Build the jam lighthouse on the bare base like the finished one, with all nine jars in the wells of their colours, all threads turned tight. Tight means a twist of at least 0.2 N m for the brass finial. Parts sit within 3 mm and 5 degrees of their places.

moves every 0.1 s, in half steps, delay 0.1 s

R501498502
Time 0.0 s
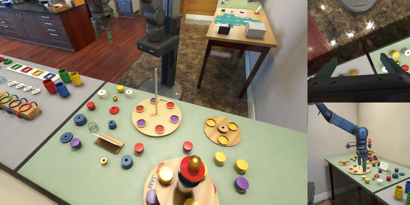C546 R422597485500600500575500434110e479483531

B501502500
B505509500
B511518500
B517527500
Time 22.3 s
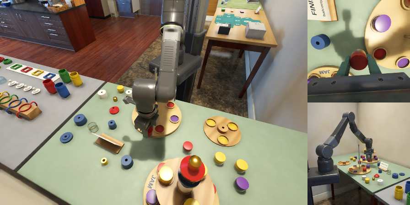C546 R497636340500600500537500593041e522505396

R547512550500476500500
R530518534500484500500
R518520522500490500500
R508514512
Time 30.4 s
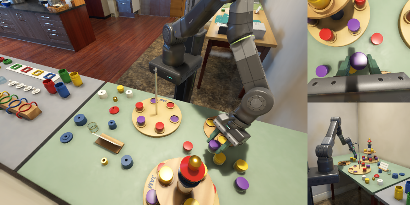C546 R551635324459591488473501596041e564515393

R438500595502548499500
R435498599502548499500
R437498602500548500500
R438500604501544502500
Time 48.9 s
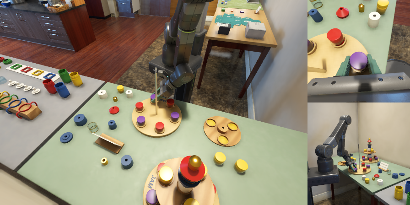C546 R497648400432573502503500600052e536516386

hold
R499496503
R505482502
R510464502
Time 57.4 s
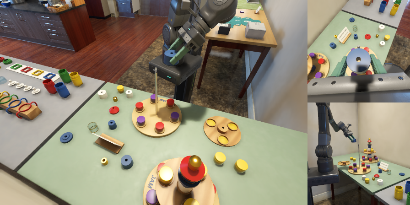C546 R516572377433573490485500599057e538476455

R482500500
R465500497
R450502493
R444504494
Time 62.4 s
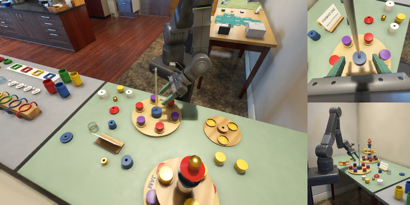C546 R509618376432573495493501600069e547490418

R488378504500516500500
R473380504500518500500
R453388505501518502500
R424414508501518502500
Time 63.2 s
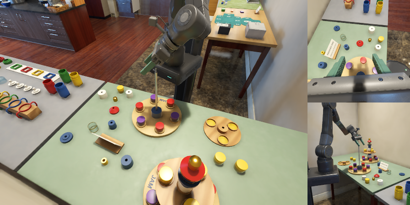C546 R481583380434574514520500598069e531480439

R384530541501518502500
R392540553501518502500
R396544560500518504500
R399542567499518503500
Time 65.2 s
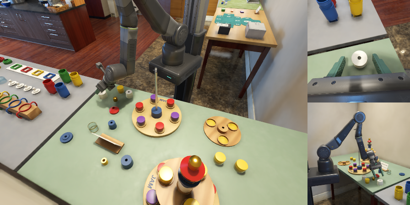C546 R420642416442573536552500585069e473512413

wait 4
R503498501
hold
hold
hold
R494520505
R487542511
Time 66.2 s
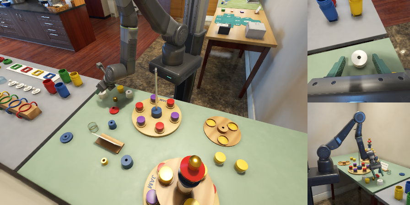C546 R420643417441573535552500585069e472513413

R486548512
R487540511
R490530507
R492524506500500500473
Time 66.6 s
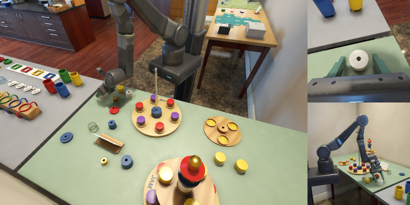C546 R417652418442573536552500585069e465521412

R497512504
hold
hold
hold
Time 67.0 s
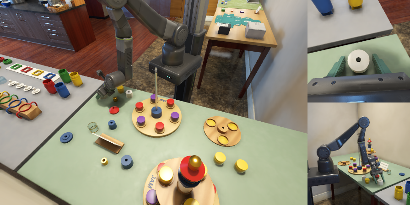C546 R417654419442573536552500585057e464523412

hold
R501496502
R501480502
R503458501
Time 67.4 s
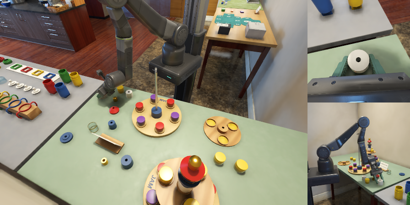C546 R416653419442573536552500585052e464522413

R512434496
R525416492
R547404486
R566400481
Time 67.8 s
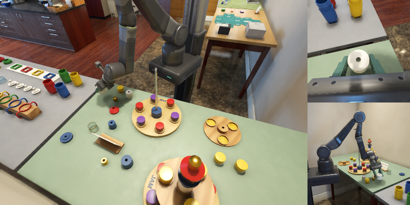C546 R423633417441573535552500585052e477507416

R581406474
R591412471
R594416469
R594418469
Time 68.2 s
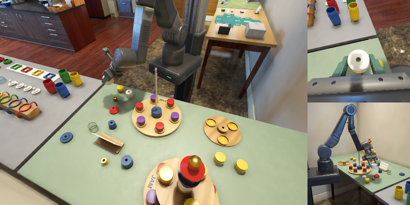C546 R440617411441573535552500586052e501493421

R593418468
R592416466
R590414465499494498500
R588412466499484498500
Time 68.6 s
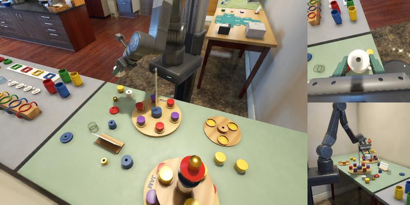C546 R460599404441573534550500587052e520483432

R589416463500474500500
R590420456500466500500
R593426450502464499500
R596432446500468500500
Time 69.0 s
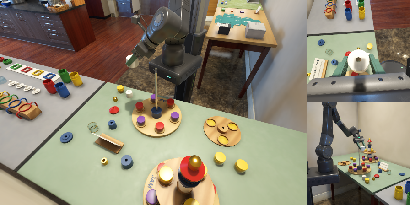C546 R479582395435573520529500596052e531477449

R598442441500480500500
R598448436500492500500
R597458434
R593466439
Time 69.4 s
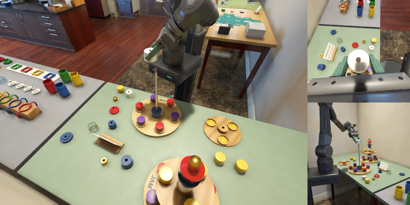C546 R500571382433573514520500598052e536477450

R579482448500500500500
R560498459
R536514473
R518522487
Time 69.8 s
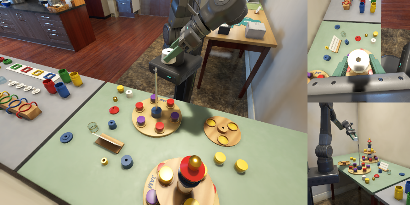C546 R514570373433573514520500598052e541479442

R506518495
hold
hold
hold
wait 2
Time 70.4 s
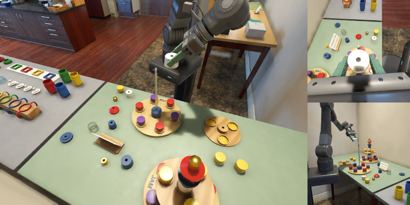C546 R515572372433573514520500598052e542480440

R497500504
R495500504
hold
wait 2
R482500504
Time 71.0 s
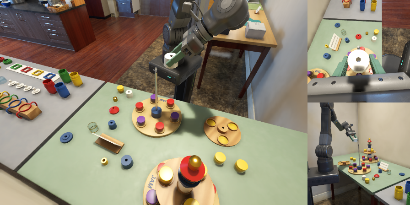C546 R515572373433573514520500598052e542480441

R466500508
R452500510
R446502513
R451508513
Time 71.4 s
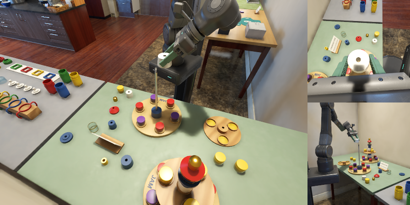C546 R506573374433573514520500598052e539479442

R461512510
R478516504
R490520503
R497518504
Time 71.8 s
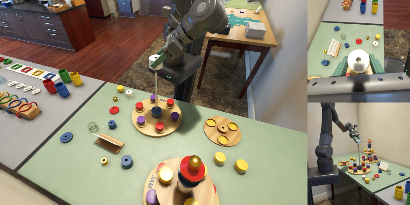C546 R500576375433573514520500598052e538479441

R499512503
R501506502
hold
hold
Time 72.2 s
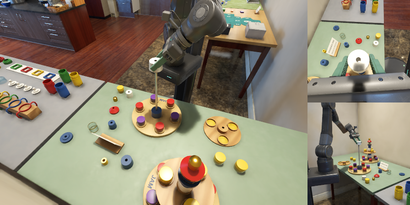C546 R500578376433573514520500598052e538480440

hold
R498524501
R498552501
R498576501
R499590503
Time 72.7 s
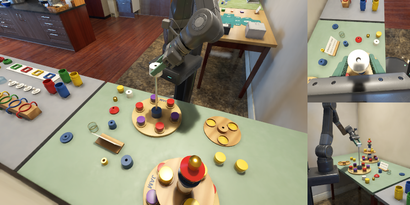C546 R500588376433573514520500598052e539482433

R499600503
R500602500
R500604500
R499602503
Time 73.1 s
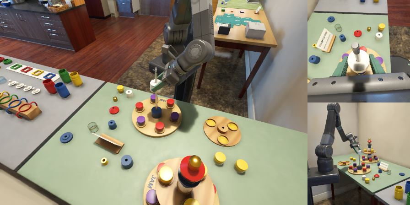C546 R500613375433573514520500598052e542490416

R499600503
R500594500
R501580502
R499564503
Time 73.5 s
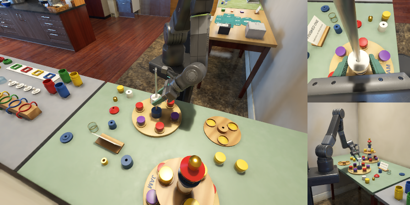C546 R500630375433573514520500598052e544503400

R499548503
R499538503
R501528502
R499520503
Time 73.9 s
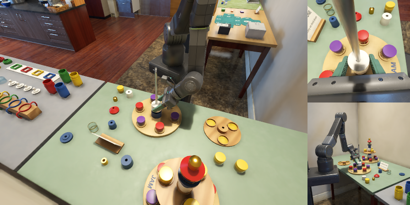C546 R500639376433573514520500598052e544509393

hold
R498502501
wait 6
R499500503500500500512
hold
hold
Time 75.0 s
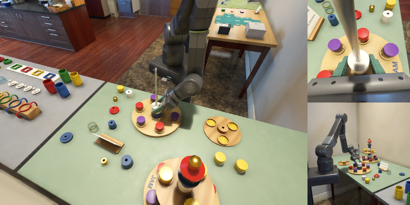C546 R500641376433573514520500598052e544510392

hold
hold
hold
R504494500
R514482497
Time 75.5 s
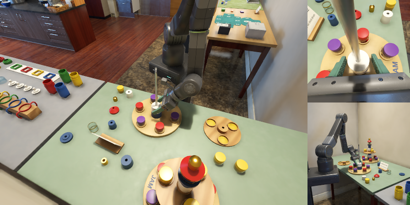C546 R500641376433573514520500598064e545510392

R526468494
R535458485
R529458464
R502470428500496500500
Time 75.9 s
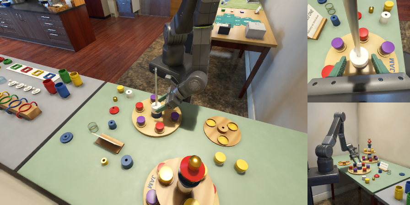C546 R506634373433573514520500598064e549506397

R476486401500492500500
R463500389500484500500
R458510387500476500500
R452516390498470501500
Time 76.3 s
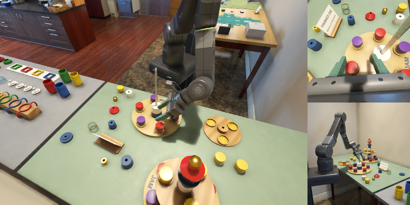C546 R501632351433573508512499599064e543511391

R444520396498466501500
R433518404498464501500
R425516410498466501500
R425514419497470499500
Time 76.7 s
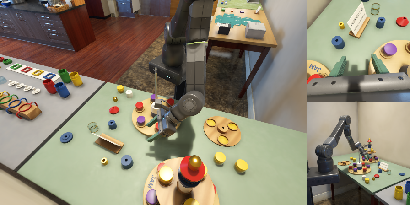C546 R489636329432573492488499599064e533519384

R432514431499474498500
R445514447500480500500
R461514461498486501500
R474516475498490501500
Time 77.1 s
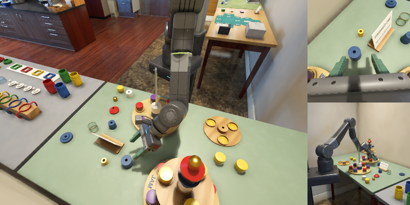C546 R475639315435573482472499596064e523525380

R484516486498494501500
R493508495
hold
hold
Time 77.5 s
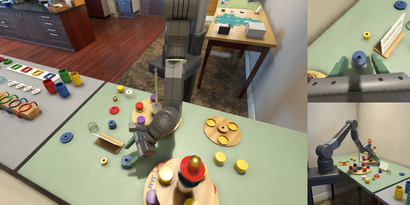C546 R472642312435573479469500595064e521527379

hold
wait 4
R494520501
R486542498
R480548496
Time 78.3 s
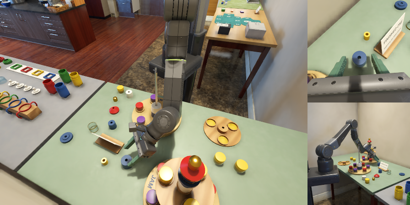C546 R472645312435573479469500595064e520530377

R482538495
R488530499
R491522500500498500473
R496510500
